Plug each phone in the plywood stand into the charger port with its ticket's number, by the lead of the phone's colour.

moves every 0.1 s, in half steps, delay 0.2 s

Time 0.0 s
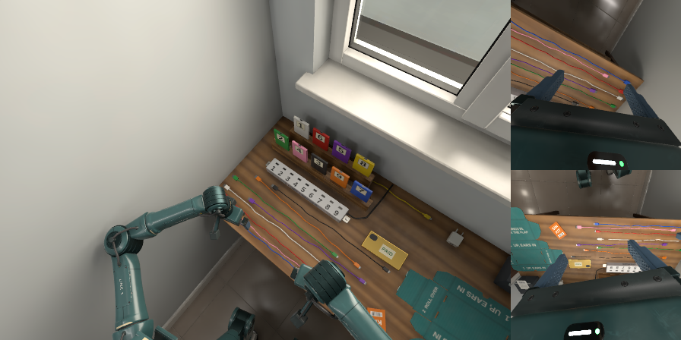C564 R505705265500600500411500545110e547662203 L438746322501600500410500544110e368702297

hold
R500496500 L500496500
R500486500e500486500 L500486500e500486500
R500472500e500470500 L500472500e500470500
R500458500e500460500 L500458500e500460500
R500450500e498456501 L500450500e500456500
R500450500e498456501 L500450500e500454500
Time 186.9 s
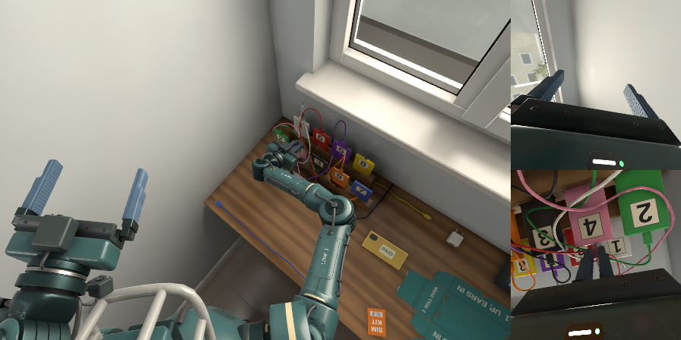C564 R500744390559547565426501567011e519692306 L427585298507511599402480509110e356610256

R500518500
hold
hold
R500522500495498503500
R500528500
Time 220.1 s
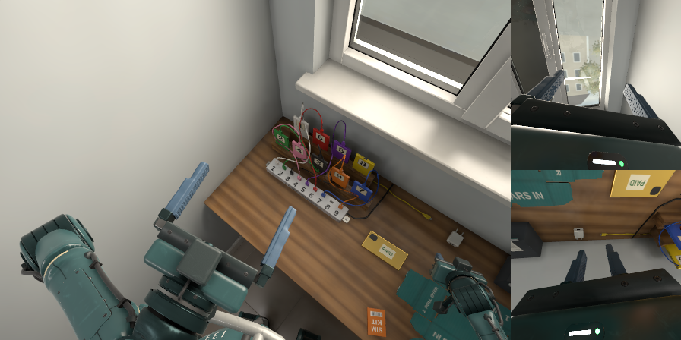C564 R599746287519584551406500535036e591675185 L480585287545511589414480546110e398610276

R516576603510464498500
R517574598514470498500
R514564588518478496500e480554582
R511556572518486496500
R510540555514492498500
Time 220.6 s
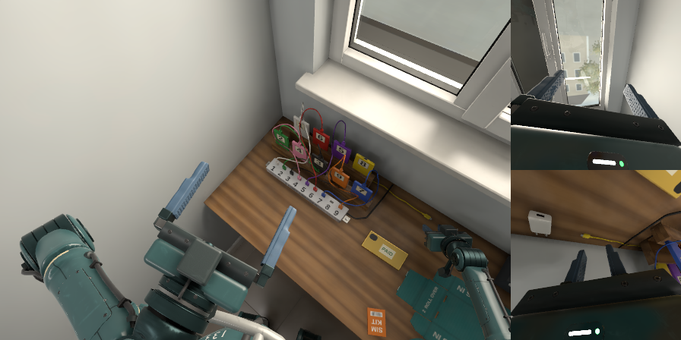C564 R603767314501581559400499503036e591692212 L480585287545511589414480546110e398610276

R505528535508496498500
R503516521506498499500
R502508510
R502502504
hold
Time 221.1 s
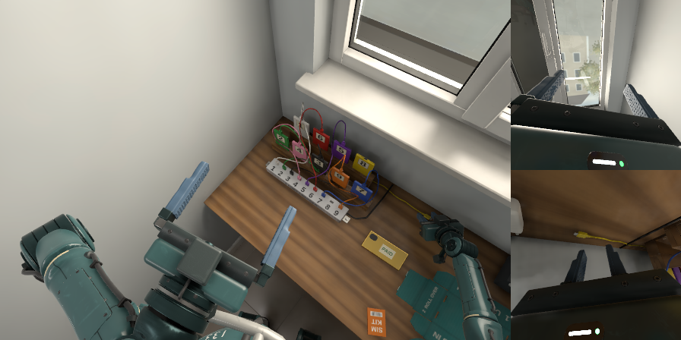C564 R605776326497574567400500496036e586702224 L480585287545511589414480546110e398610276

R500500500
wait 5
R501500502
hold
hold
hold
R498506505500502500500
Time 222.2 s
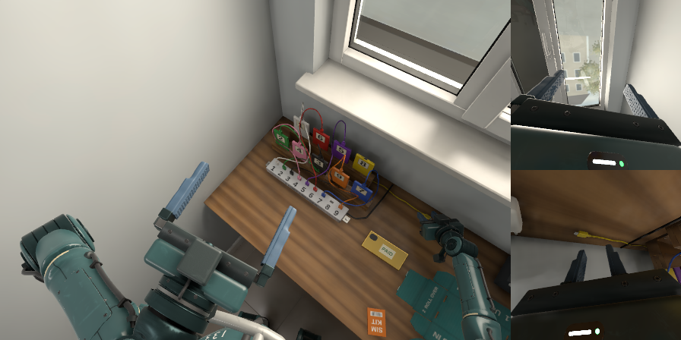C564 R605776326498574567400500496036e585703225 L480585287545511589414480546110e398610276

R497516512500504500500
R497530523500506500500
R500538529500508500500
R498536529500506500500
R499528522
R500518513
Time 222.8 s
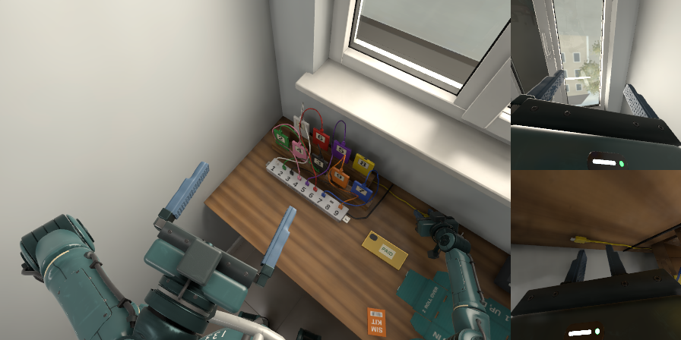C564 R604781331500574567400500500036e581707231 L480585287545511589414480546110e398610276

R501510506
hold
hold
R499504503498500501464
hold
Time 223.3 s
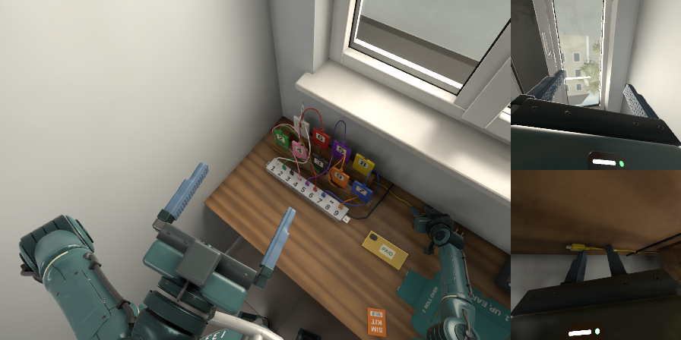C564 R604785334501574567400500502036e577711236 L480585287545510589414480546110e398610276

R496504502500500500500
hold
R495504503
hold
hold
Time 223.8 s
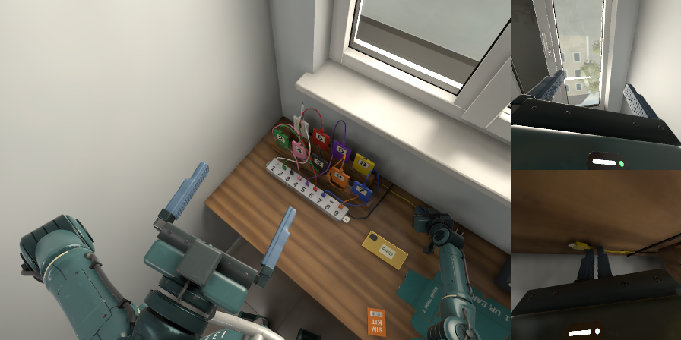C564 R604785334502574567400501502003e577710236 L480585287545510589414480546110e398610276

hold
hold
R501496497498500501500
R500486491496500500500
R502468475491498500500
R503458459487498500500
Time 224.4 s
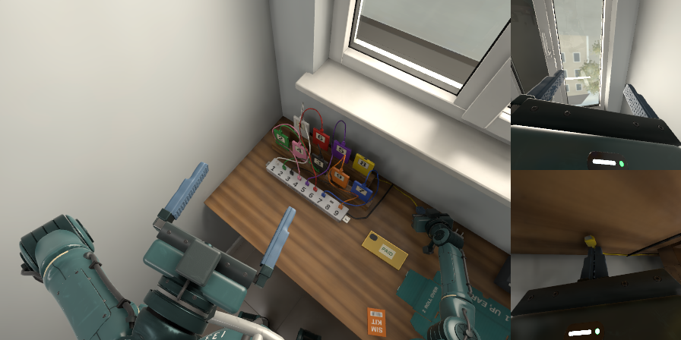C564 R604785334501575566400500502000e577710236 L480585287545511589414480546110e398610276

R508456441483498501500e541446459
R512460431478496501500
R518464424476496500500
R517470422474496501500
R518476424476496500500
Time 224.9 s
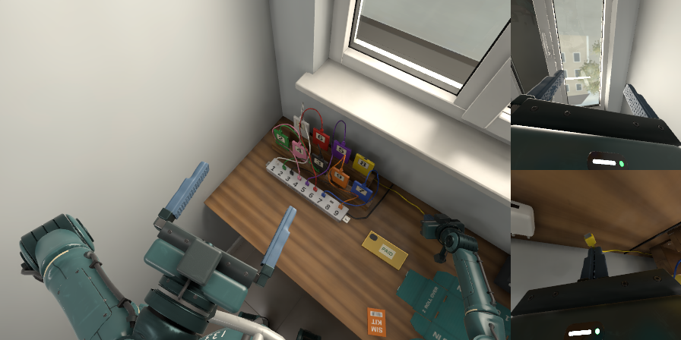C564 R606775322501583556400501500000e587698225 L480585287545511589414480546110e398610276

R519482432478496499500
R515490447483498501500
R511494462487498501500
R505498478
R504498489496500500500
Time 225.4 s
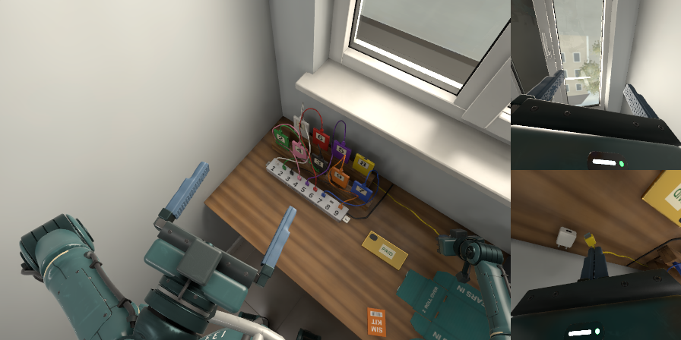C564 R611769303499593538400500498000e591690215 L480585287545511589414480546110e398610276

hold
R500500500
hold
hold
hold
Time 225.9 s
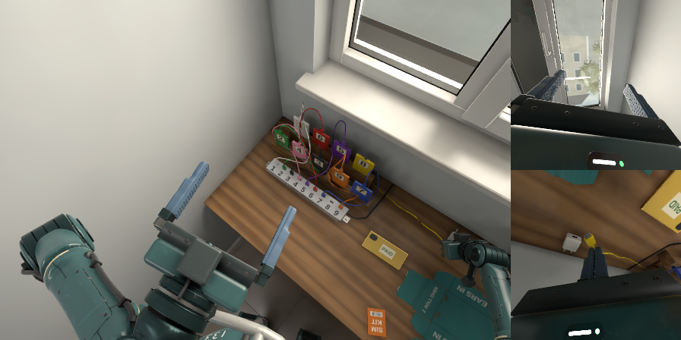C564 R612768299499594534400500497000e591690214 L480585287545511589414480546110e398610276

R502500490502496499500
R504498476502494499500
R511494453503490501500
R515490432503484501500
R517490413502482499500
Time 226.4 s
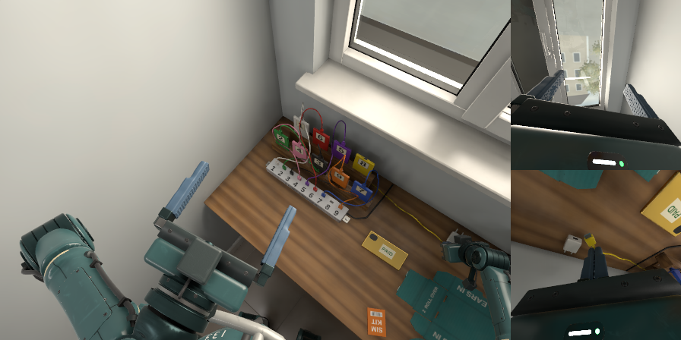C564 R612768297499594535400500495000e592689212 L480585287545511589414480546110e398610276

R516490405500482500500
R518490401497486499500
R517490399495488498500
R516490396490492498500
R514492397487498500500
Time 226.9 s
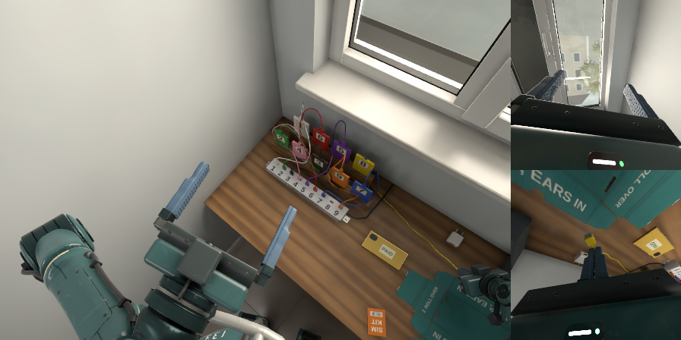C564 R617766274493594535402500480000e592681194 L480585287545511589414480546110e398610276

R511494394481504498500
R506492394478508495500e485470448
R499488393473512495500e479466450
R488484398472512496500e480464456
R471476408472504496500e476458458
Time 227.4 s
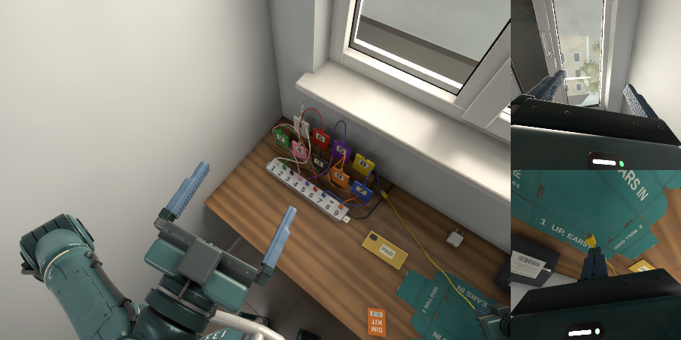C564 R620763245496598521402500480000e589671179 L480585287545511589414480546110e398610276

R453466427479492497500e473460455
R433464456488480499500
R419468487496472500500
R402478521497468499500
R388488547498466501500
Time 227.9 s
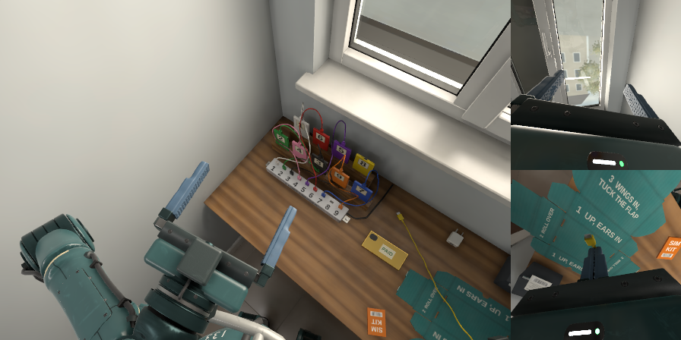C564 R610756224500600501402501478000e582660166 L480585287545511589414480546110e398610276

R383500567502470504500
R387510579506476504500
R391518583510484507500
R393524589513490509500
R395532592519498513500
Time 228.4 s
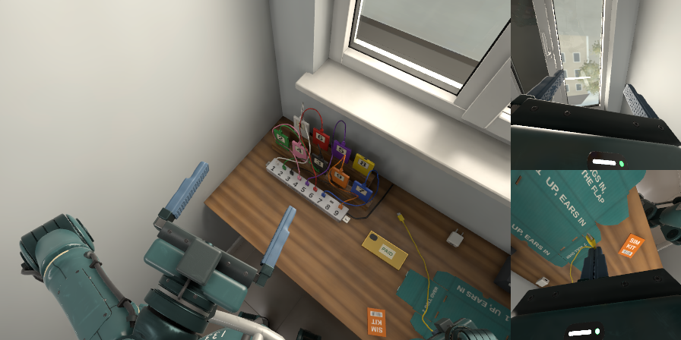C564 R581753237499600502412501452000e585662170 L480585287545511589414480546110e398610276

R399538591525504515500
R404552588527510516500
R413564584529514515500
R430574572524512513500
R444576561516508510500e494568564
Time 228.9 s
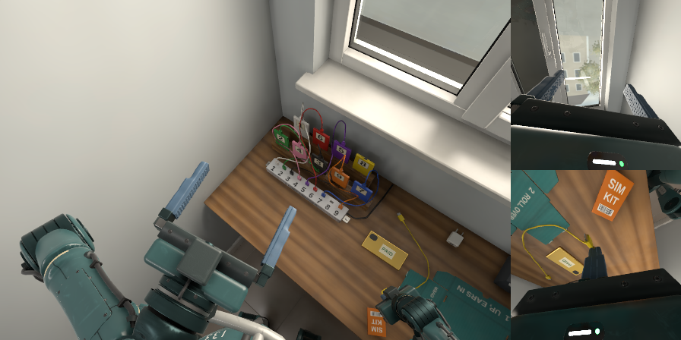C564 R553763261489597521413500451000e592680190 L480585287545511589414480546110e398610276

R462566542509506505500
R478548528
R489532514502502499500
R494518507
R499508503
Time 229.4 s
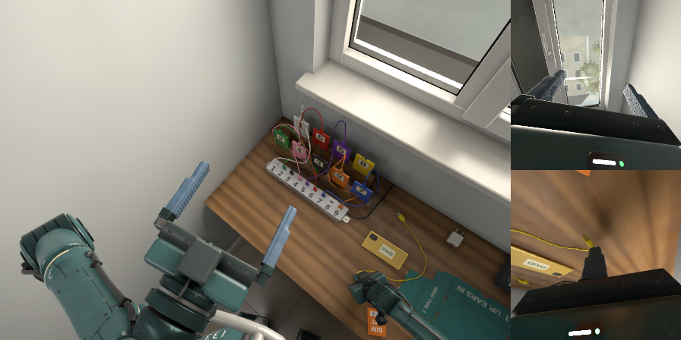C564 R539781276484593534409500458000e590696205 L480585287545511589414480546110e398610276

hold
hold
hold
hold
R500502500
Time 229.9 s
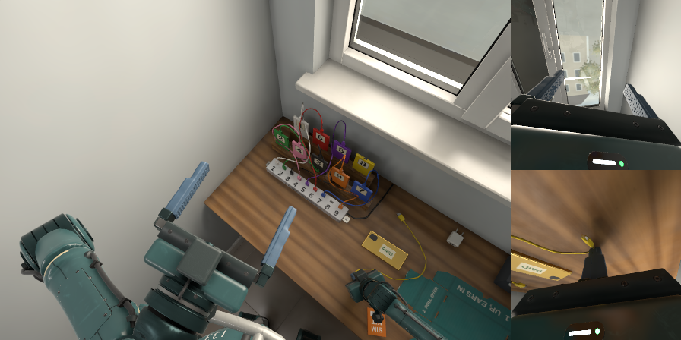C564 R539784277484592535409500458000e590699206 L480585287545511589414480546110e398610276

R500504500500500500526
R500504500
hold
hold
hold
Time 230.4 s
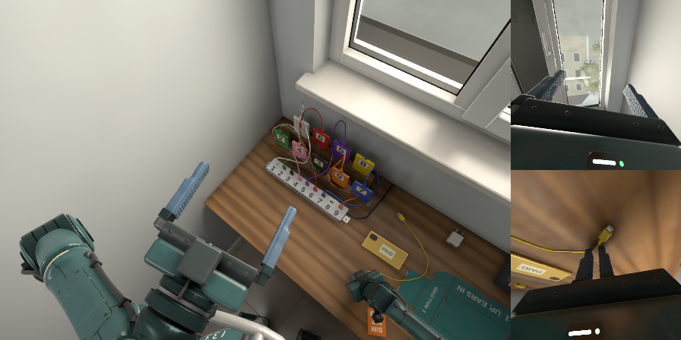C564 R539784277484592535409500458016e590699206 L480585287545511589414480546110e398610276

hold
R500498500
R501490497
R503476497
R506452495
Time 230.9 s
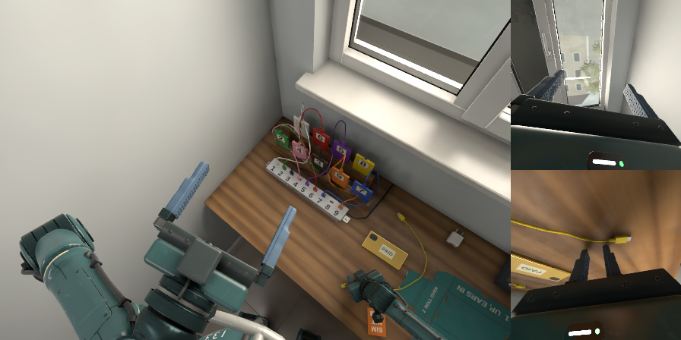C564 R539784277484592535409500458026e590699206 L480585287545511589414480546110e398610276

R510434498
R523430511501500502500
R537436527503500501500
R559450548505498502500
R578464565505498502500
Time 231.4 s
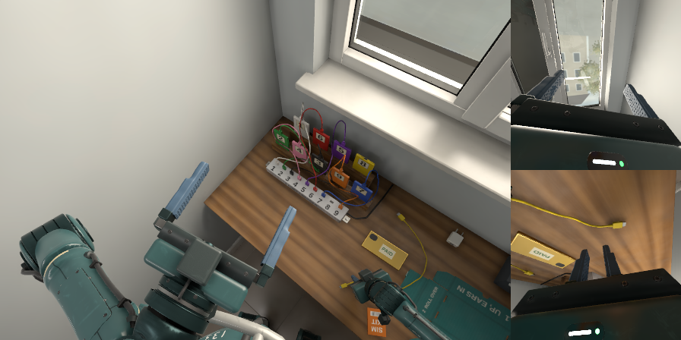C564 R541771277484592535409500458026e592691202 L480585287545511589414480546110e398610276

R592476576505500502500
R599484580506500504500
R603494580506500504500
R601504581508498503500
R599516582507498501500
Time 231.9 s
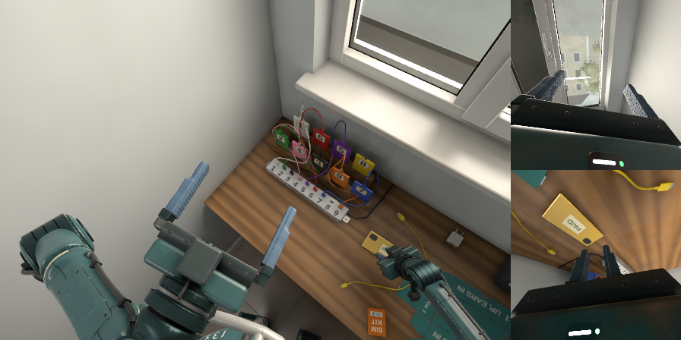C564 R563762294481590539409500458026e592689204 L480585287545511589414480546110e398610276

R595528582507500501500e484530571
R577540572505500502500
R555550558504500500500
R529552539
R513544523
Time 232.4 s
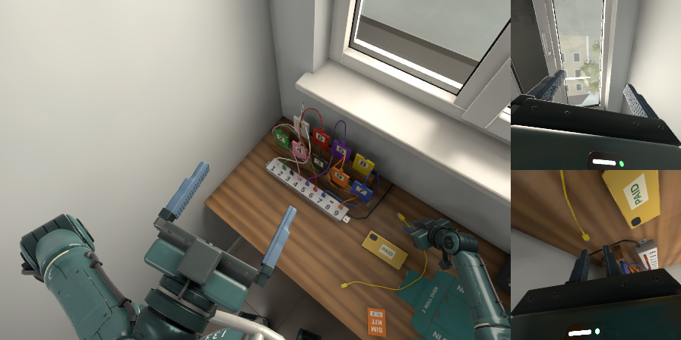C564 R588767316478587544410499457026e588696221 L480585287545511589414480546110e398610276

R503530512
R500516504
hold
hold
hold
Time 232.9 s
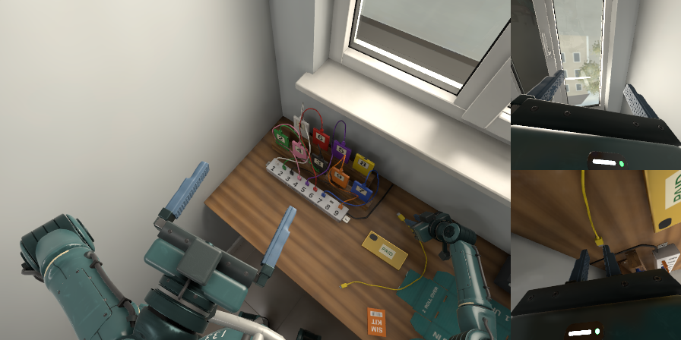C564 R592776322478587545410500456026e583703230 L480585287545511589414480546110e398610276

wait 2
R497508503500498500507
R492516506500496500500
R485528511500490500500
R484536514500488500500
R484536514500490500500
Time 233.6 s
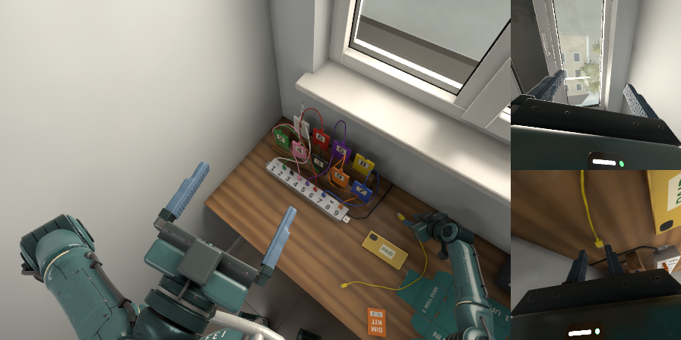C564 R591778323477587545411500455033e582704231 L480585287545511589414480546110e398610276

R490528511
R495518509500498500500
R496510506
hold
hold
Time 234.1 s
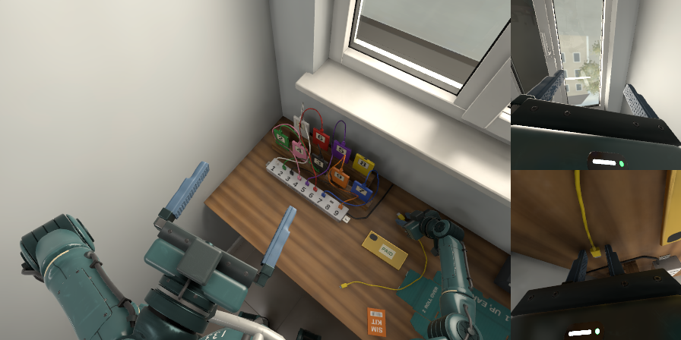C564 R588785326474586543414500449033e577709238 L480585287545511589414480546110e398610276

hold
hold
R498506501500500500467
hold
hold
hold
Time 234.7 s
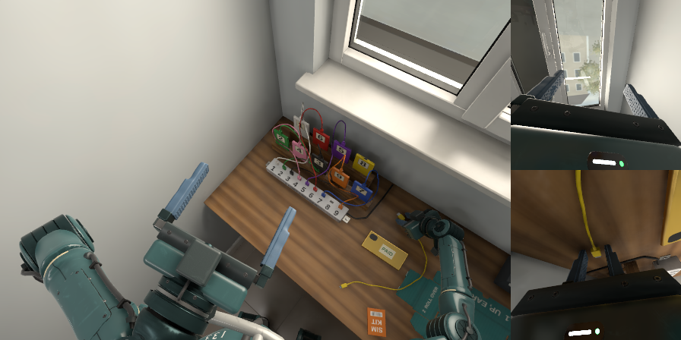C564 R588785326474587543414500449027e577709238 L480585287545511589414480546110e398610276

hold
R499506503
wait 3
R500494500
R498478501
R497448499501498497500
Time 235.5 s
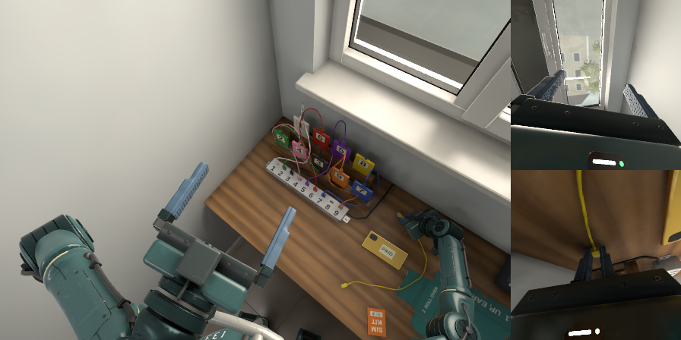C564 R588785326474587543414500449015e577709238 L480585287545511589414480546110e398610276

R495426494498494492500
R490418492497482479500e534446473
R482420490497472469500e529442478
R474424488495466460500
R467424486495464456500
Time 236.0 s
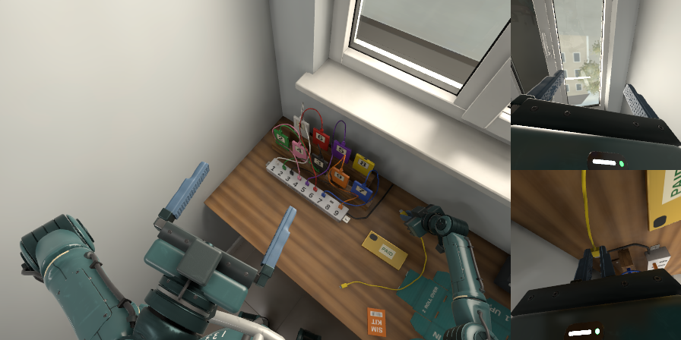C564 R587771325479589541418506444015e583701233 L480585287545511589414480546110e398610276

R458430486495464456500
R449438486495464456500
R440448486494462454500
R432456487494462454500
R424466489495462456500
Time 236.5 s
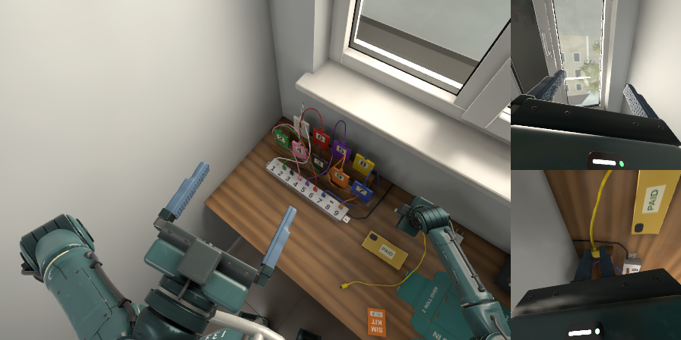C564 R577752322503594534448531420015e588689230 L480585287545511589414480546110e398610276

R422476489494462454500
R420486493494462454500e476494553
R420494497495464456500e470492560
R419502502495464456500
R419510506494462454500
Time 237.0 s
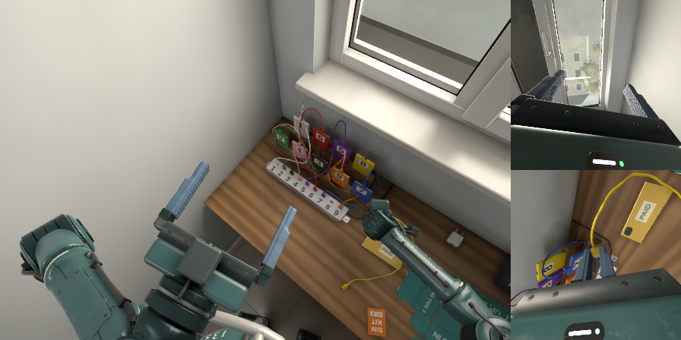C564 R557743319531588536496539408015e584686239 L480585287545511589414480546110e398610276

R420518513496462453500
R423526520497464455500
R429536528495464456500
R437544536495462456500
R451548542496464458500
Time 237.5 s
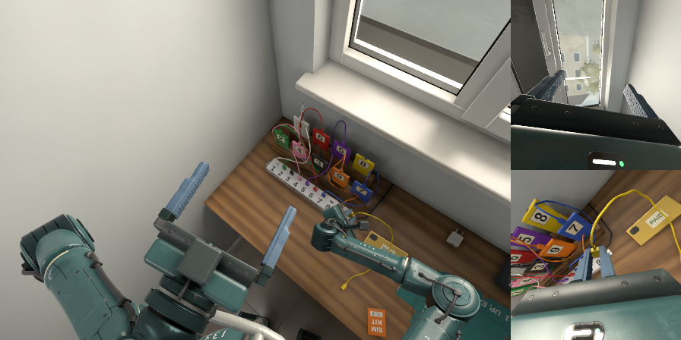C564 R536746322551572547542527413015e570688258 L480585287545511589414480546110e398610276

R467552548495466460500
R485556553497476470500
R501556555499484483500
R513546547499492494500
R519532535
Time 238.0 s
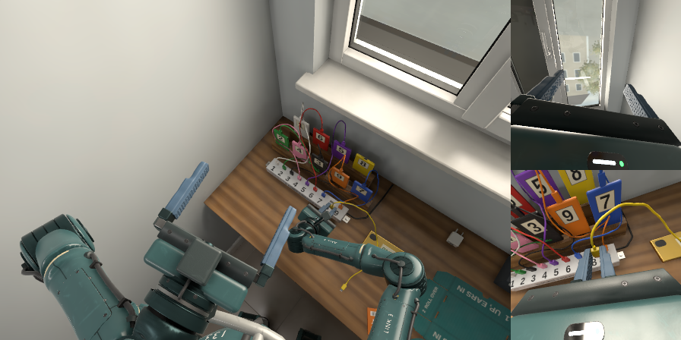C564 R524759334558553562572502431015e551694270 L480585287545511589414480546110e398610276

R517520523e491502504
R511510510e498500501
R504502505
hold
hold
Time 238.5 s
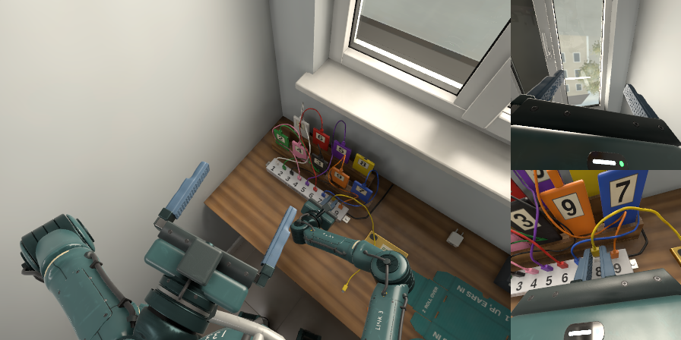C564 R528767342557552564575499433015e547698271 L480585287545511589414480546110e398610276

hold
hold
R496506502501498497500
R493510503500498496500
R493512503
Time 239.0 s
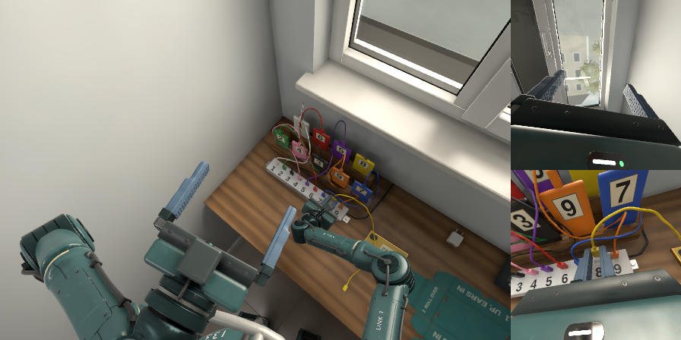C564 R528767343557552564574500433015e547698271 L480585287545511589414480546110e398610276

R498512501
R500512500
R500512500
R498508501
R498506501
